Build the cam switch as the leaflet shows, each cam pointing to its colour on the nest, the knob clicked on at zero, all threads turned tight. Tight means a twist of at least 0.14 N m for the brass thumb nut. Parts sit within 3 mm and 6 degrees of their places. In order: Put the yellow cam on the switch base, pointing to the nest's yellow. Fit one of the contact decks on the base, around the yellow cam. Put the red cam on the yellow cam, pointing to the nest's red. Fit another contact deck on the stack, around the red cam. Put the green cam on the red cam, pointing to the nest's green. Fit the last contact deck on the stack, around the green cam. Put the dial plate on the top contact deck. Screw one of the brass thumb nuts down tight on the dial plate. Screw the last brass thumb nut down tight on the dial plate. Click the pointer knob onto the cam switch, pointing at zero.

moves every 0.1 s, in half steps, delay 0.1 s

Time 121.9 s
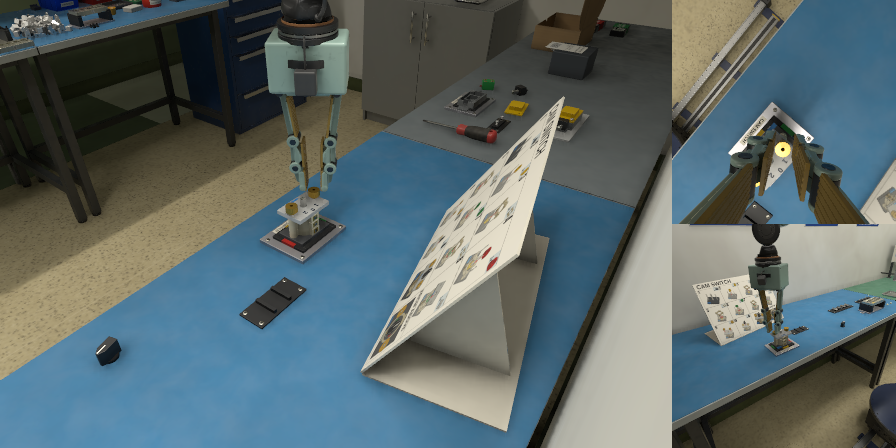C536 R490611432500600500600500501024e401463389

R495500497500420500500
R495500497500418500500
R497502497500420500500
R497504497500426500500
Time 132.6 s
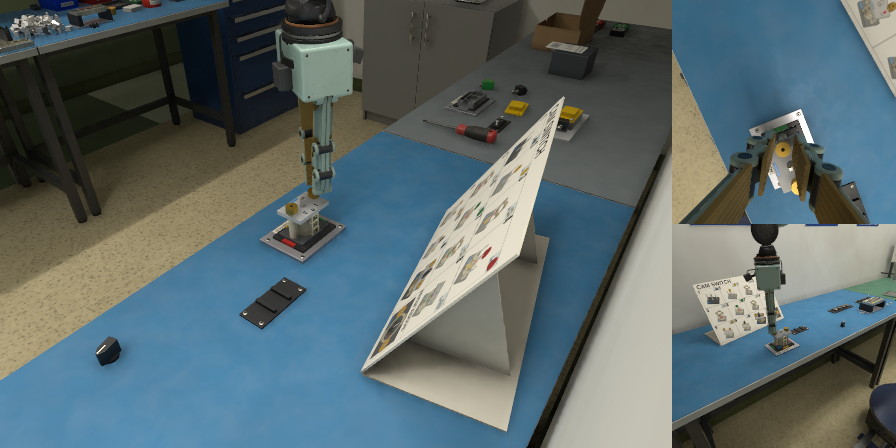C536 R492611431500600500547500411025e402463388

R495500505500420500500
R495500503500420500500
R496500501500420500500
R496500501500420500500
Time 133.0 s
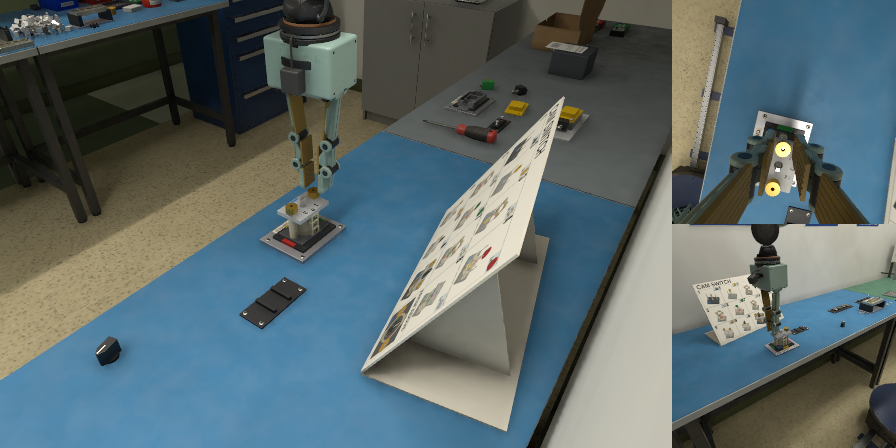C536 R491611432500600500590500456025e401463389

R494500501500418500500
R494500499500418500500
R494500499500420500500
R495500497500420500500
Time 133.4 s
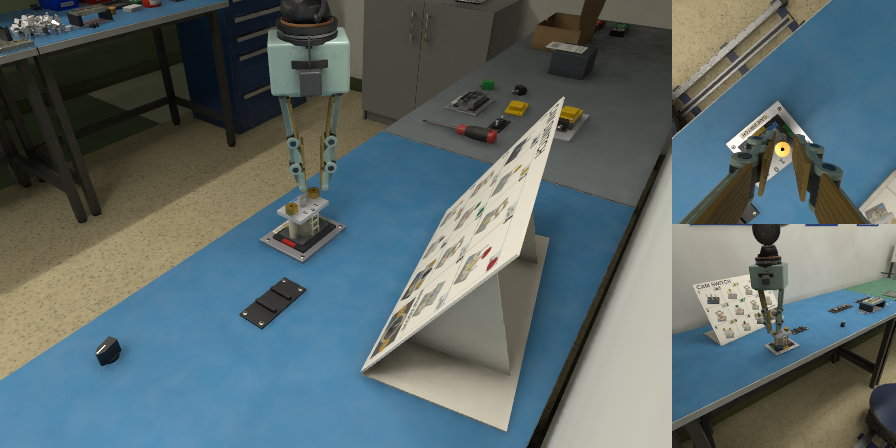C536 R490611432500600500599500517025e400463389

R495500497500420500500
R497502497500420500500
R497504497500426500500
R498510498500454500500
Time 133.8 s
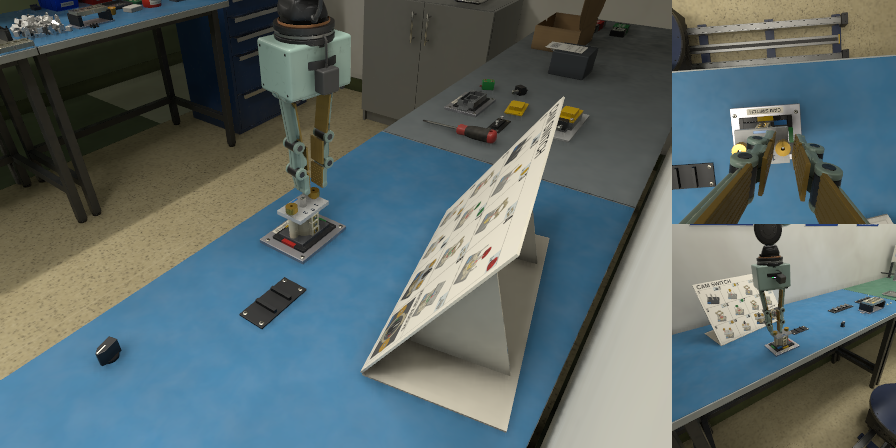C536 R489611432500600500570500571025e400462388

R500512498500484500491
R500510500
R500502500
hold
